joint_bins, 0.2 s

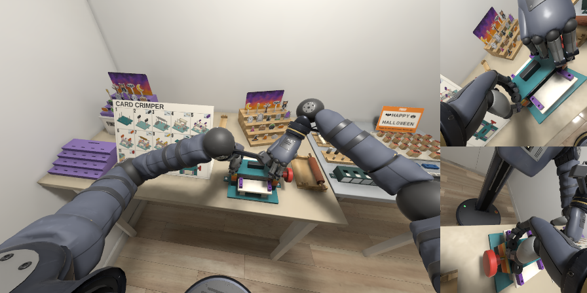R joints 77 26 -68 78 113 -106 -90, 492 -98 112, 0 1 -100, -84 54 1, 23, tips 15 28 124, 24 67 125, 6 66 125, -10 40 66, -21 39 59. L joints 59 26 -57 124 38 -106 63, 476 53 112, 0 -1 -100, -99 15 0, 22, tips 15 -27 124, 24 -64 125, 7 -63 125, -10 -40 66, -22 -39 60. Torso joints 654. Base. Camera 132 20 523, 72 18 -67, 25 -97 0

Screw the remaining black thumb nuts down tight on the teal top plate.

123 140 134 142 126 151 165 49 128 130 128 128 127 128 128 127 128 128 128 128 128 128 128 126 140 134 127 148 158 88 12 129 121 126 127 131 127 128 131 127 128 128 127 129 128 126 128 128 128 128
